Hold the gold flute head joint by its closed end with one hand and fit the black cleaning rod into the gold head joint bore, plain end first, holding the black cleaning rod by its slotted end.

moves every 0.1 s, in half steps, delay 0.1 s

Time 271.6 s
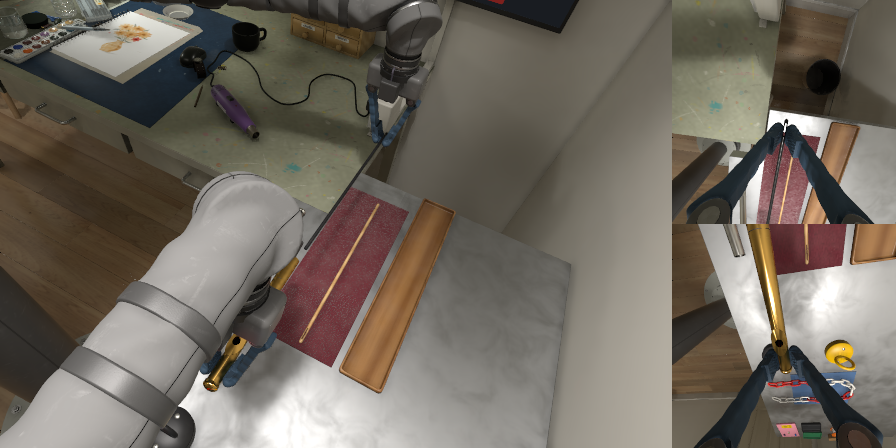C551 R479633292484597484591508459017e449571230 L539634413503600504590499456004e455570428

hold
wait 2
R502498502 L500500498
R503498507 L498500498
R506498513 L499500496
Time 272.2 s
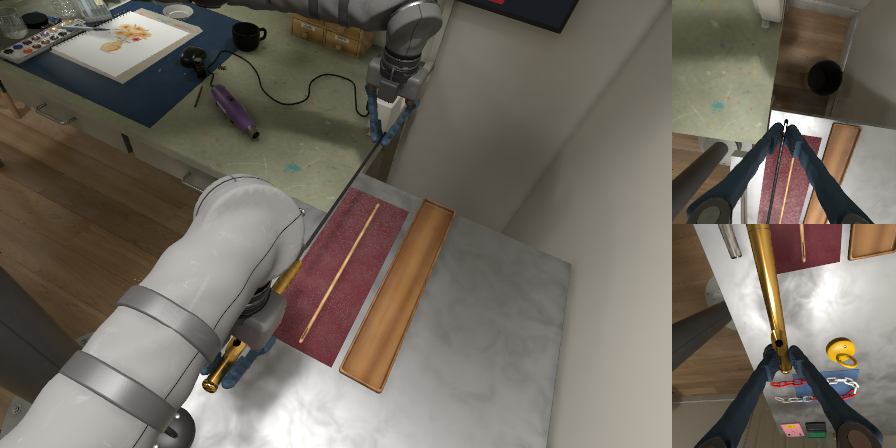C551 R479633292484597484590508456017e448571229 L538633413502600505590500456004e455569428

R509500520 L497500493
R511500526 L497500493
R514500528 L495500491
R516500533 L495500491
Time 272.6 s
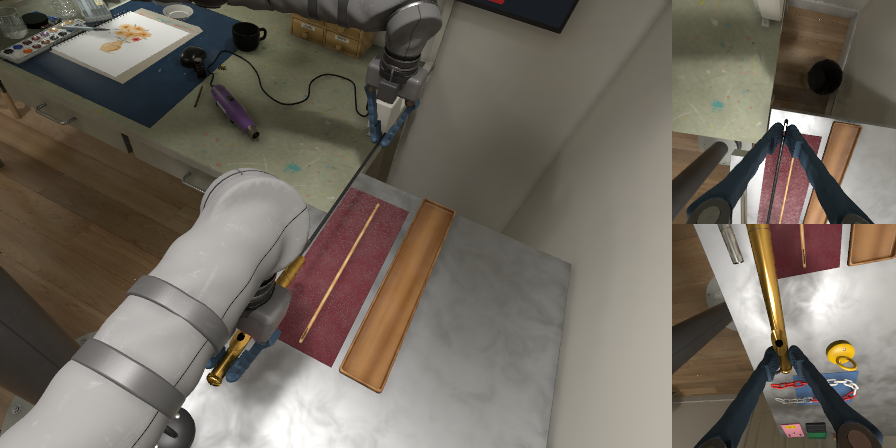C551 R480633294484597484590508456017e450571232 L538633412502600505590500456004e455570428

R517500537 L493500489
R520500545 L494500485
R525498554 L492500483
R530498563 L491500480
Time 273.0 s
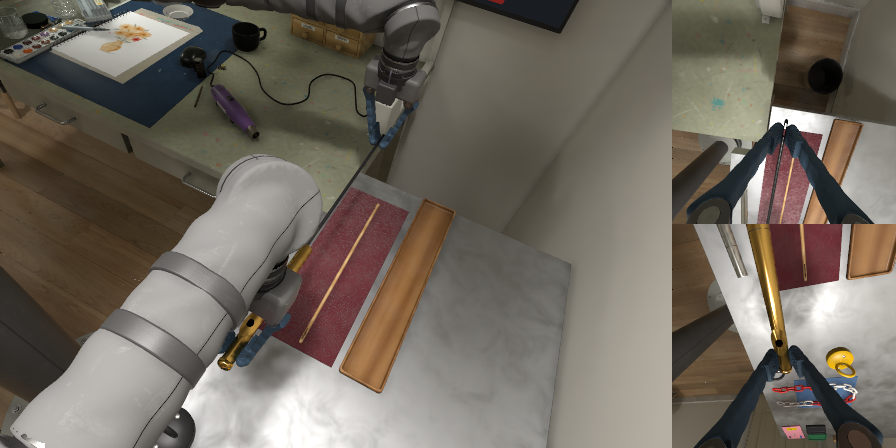C551 R483633300484597484590508456017e452571238 L537633411502600505590500456004e455570429

R533500569 L489500478
R534500572 L489500478
R536500574 L489500478
R536500574e515482583 L489500478
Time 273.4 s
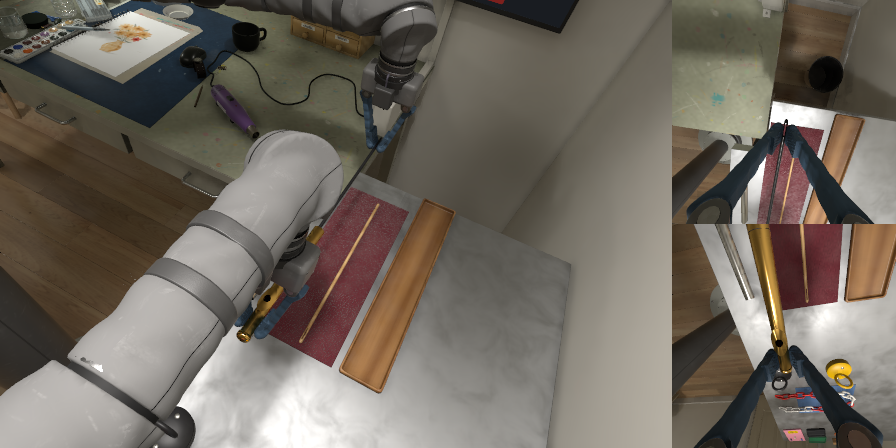C551 R488633310483597484590508456017e455570249 L535633408502600505590500456004e454570429

R534500572e511480580 L491500479500500500500
R530498561 L490500482
R523500550 L492500485
R517500537 L493500489
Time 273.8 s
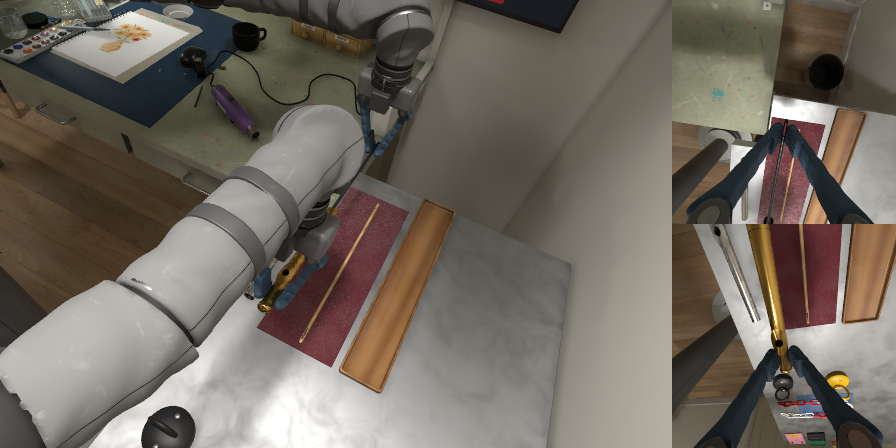C551 R493633321483597484590508456017e457568262 L534634405502600505590500456004e454571430

R514500528 L497500492
R509498520
R506498513 L499500496
hold
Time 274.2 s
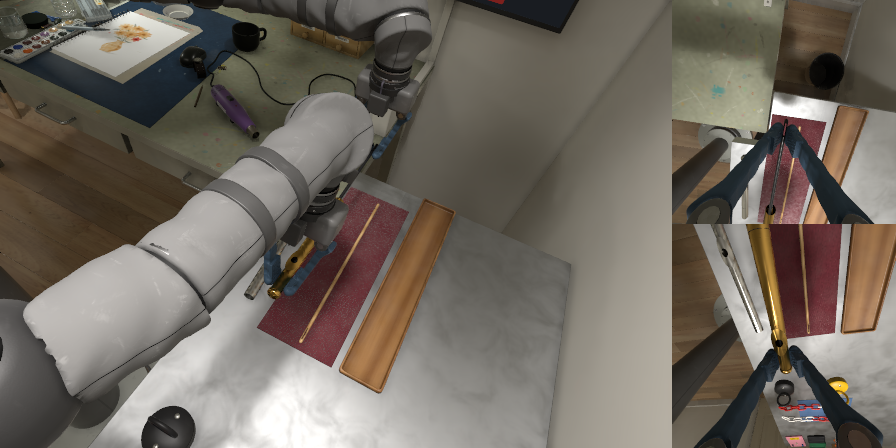C551 R495633326484597484590508456017e457567268 L533634403502600505590500456004e454571430

hold
hold
R502508502 L499508494
R502518502 L499520494
R502540502 L499540496
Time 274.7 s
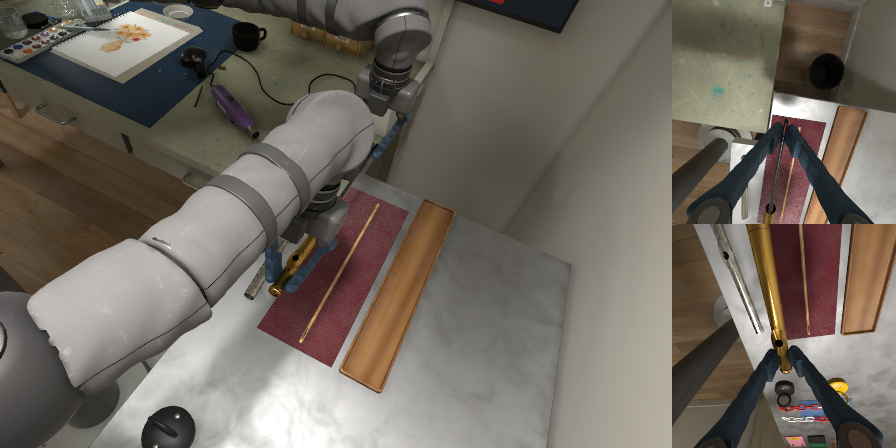C551 R496633326484597484590508456017e457567269 L533634403502600505590500457004e454571430

R502558502 L499560496
R500576502 L499578496
R500584500 L499588496e494552485
R498586500 L499588496
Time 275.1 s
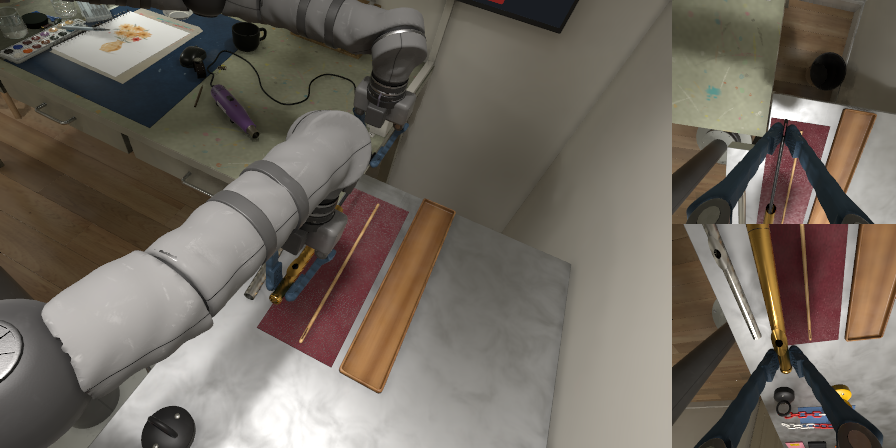C551 R496640326484597484590508456017e457571269 L533641404502600505590500457004e453575429

R500584500 L499584496
R500572502 L498574498
R500558500 L498560498
R500540500 L500544498
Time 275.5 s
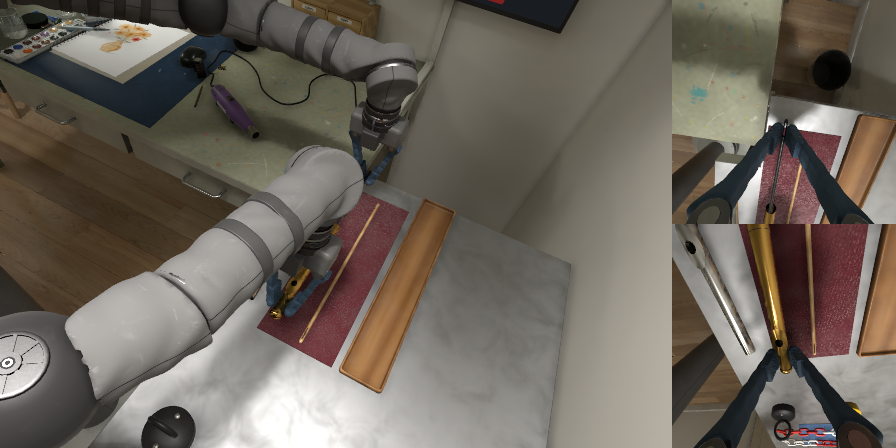C551 R496653326483597484590508456017e455579271 L533654403502600505590500457004e453582426

R500526500 L501528496
R500514500 L500516498
hold
hold
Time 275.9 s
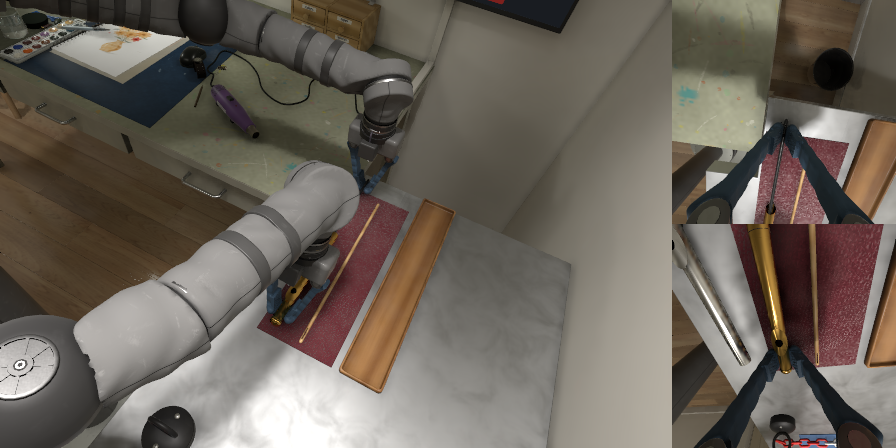C551 R496659326484597484590508457017e454582272 L533659403502600505590500457004e453584425

hold
hold
R500500500500500500514 L500500500500502500514
hold
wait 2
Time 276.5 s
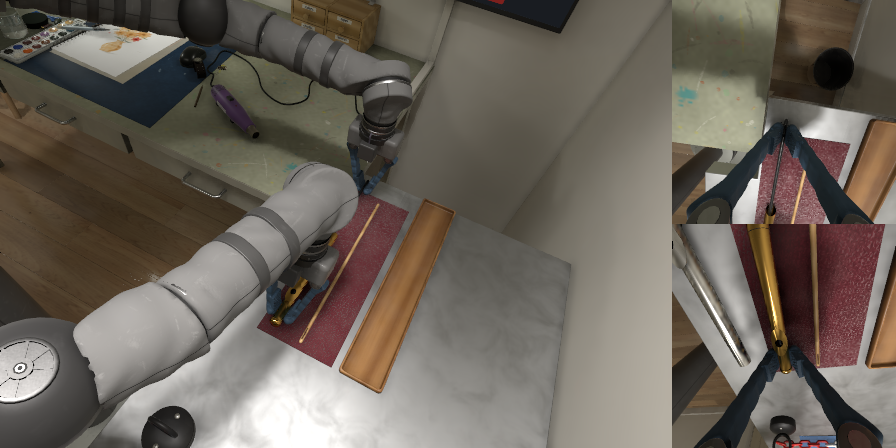C551 R495659326484598485590508457017e454582271 L533660403502600505590500456004e453585425

hold
L500500500
hold
hold
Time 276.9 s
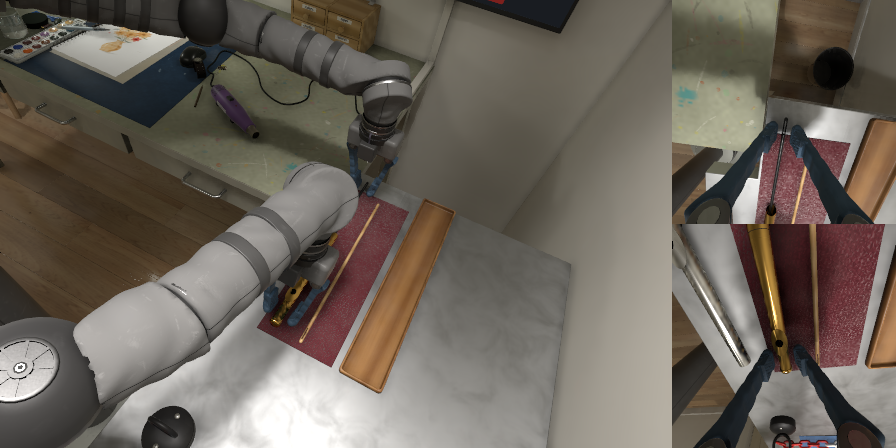C551 R496659326484598485590508457031e454582271 L533660403502600505590500456020e453585425

hold
R502494502 L500492500
R504484503 L500482500
R505462507 L498462498e502472512
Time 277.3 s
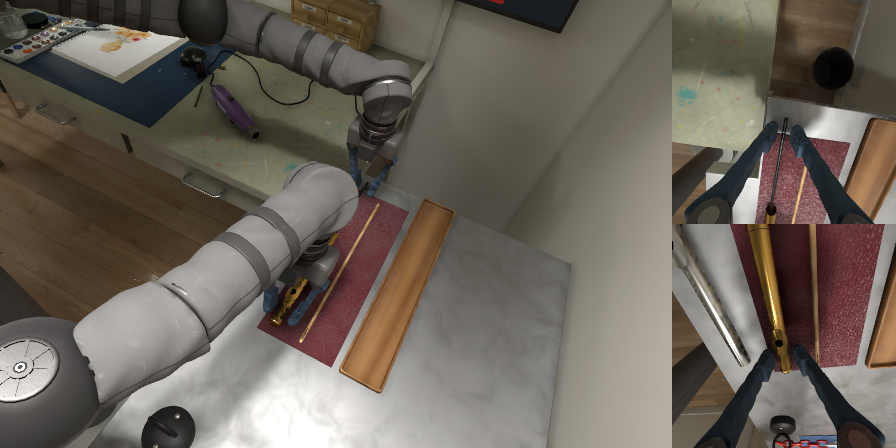C551 R496659326484598485590508457031e454582271 L533659403502600505590500456020e453585425

R505440507 L498442500
R493420503 L495420509
R478406495 L491408523
R460400484 L484402542
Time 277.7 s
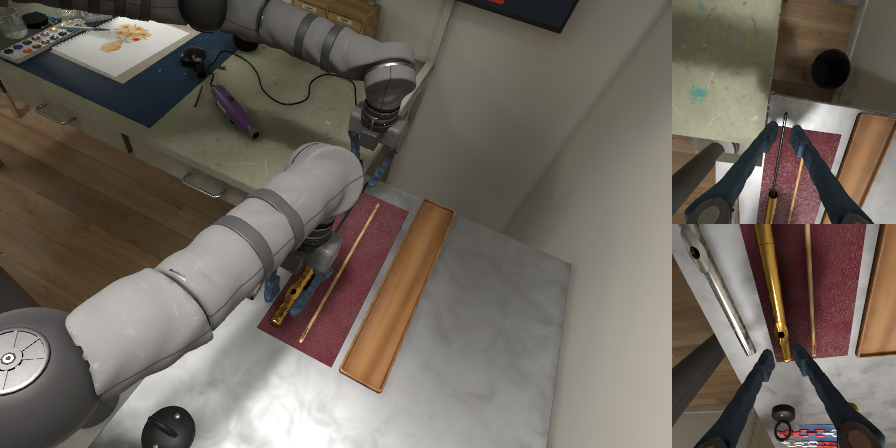C551 R496650327484598485590508457031e455578271 L533650404503600505590500456020e453580428

R445400478 L483400552
R439406475 L480406558
R439414475 L482412554
R450432479e500470458 L486430544
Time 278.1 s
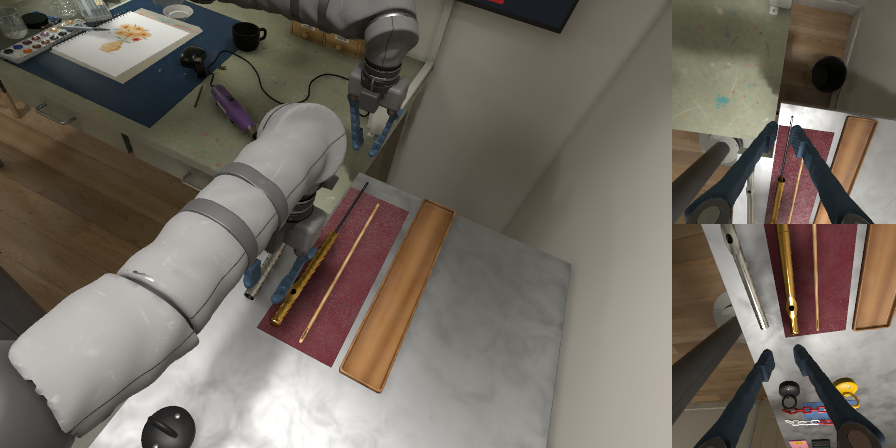C551 R488635324485598485590507457031e457570262 L530635411503600505590499456020e450571436

R464450485 L489450533
R477470491 L493472519
hold
hold
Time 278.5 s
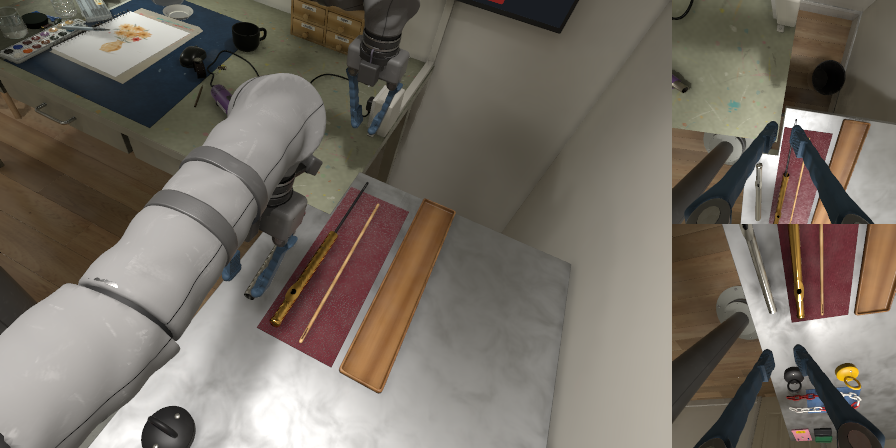C551 R482627322485598485590507457031e457566256 L529628416503600505590500456020e448566440

hold
R500500500
hold
hold
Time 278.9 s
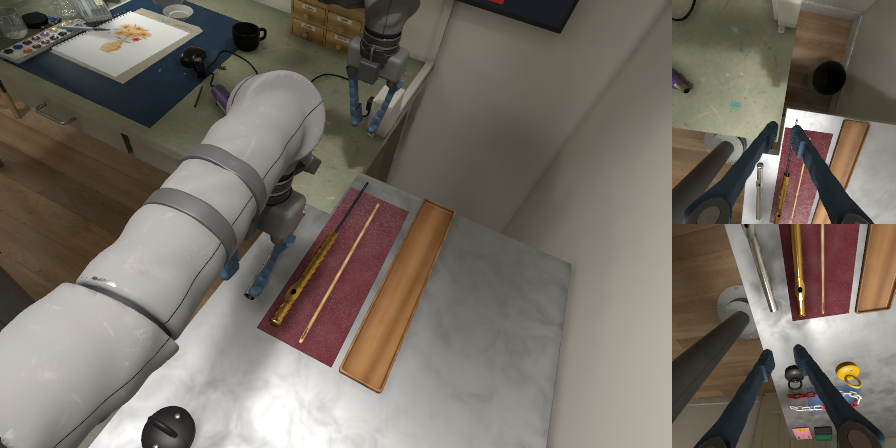C551 R482626321484598485590508457031e457565256 L529627417502600505590500456020e448566440

hold
hold
hold
hold
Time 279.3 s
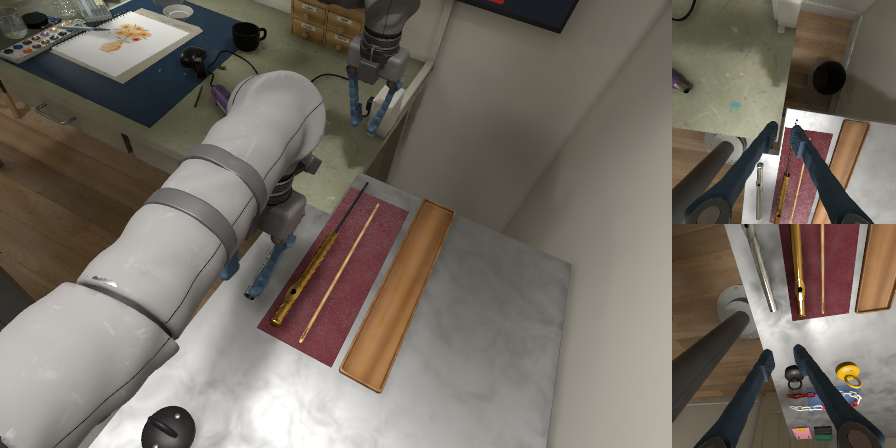C551 R482626321484598485590508457031e457565256 L529627416502600505590500456020e448566440

done
